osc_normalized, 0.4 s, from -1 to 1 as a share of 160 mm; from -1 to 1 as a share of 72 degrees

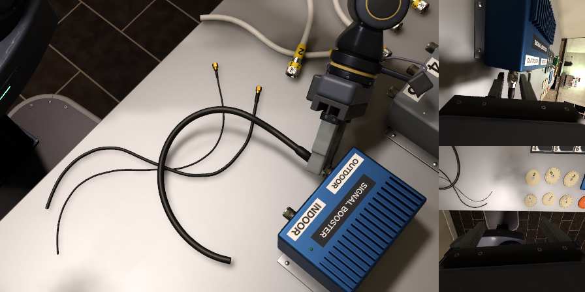R 375 -176 303, 0 0 -100, 0 -100 0, 110. L 652 231 43, 18 -81 -56, -6 -57 82, 30. Camera 753 -34 780, -29 26 -92, 81 58 -9

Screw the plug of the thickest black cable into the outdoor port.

[-0.001, -0.003, 0.000, 0.000, 0.000, 0.000, -1.00, -0.004, 0.003, 0.000, -0.055, 0.000, 0.000, 1.00]
